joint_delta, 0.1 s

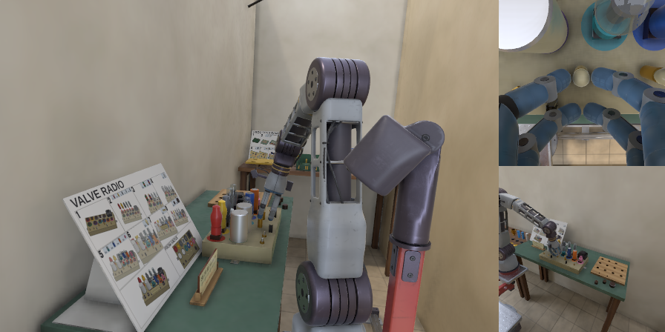R joints 73 4 117 16 56 7, 501 -398 78, 24 -1 -97, 2 -100 1, 18, tips 18 -17 146, 18 16 146, -18 9 144, -18 -9 144. Torso joints 217. Base. Camera 406 629 426, 15 -97 -18, -99 -16 4

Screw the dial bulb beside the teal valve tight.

R500551437487582228506t500498500i500504500m500510501r500492501 B500500500
